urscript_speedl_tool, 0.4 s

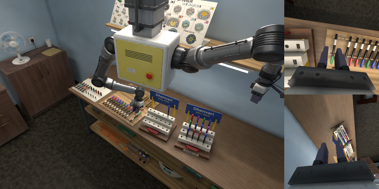R 602 638 740, 0 100 0, -74 0 -67, 24. L -62 1052 1077, -22 94 -26, -75 1 66, 21. Base. Camera 1171, -1 63 78, 100 1 0

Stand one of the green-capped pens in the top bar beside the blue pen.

speedl(in_tool([0.000, 0.000, 0.000, 0.00, 0.00, 0.00]), a=5) # right
rq_move(189) # right
speedl(in_tool([-0.025, 0.038, 0.082, 0.00, 0.56, -0.02]), a=5) # left
rq_move(198) # left
set_base([0.000, 0.000, 0.000])
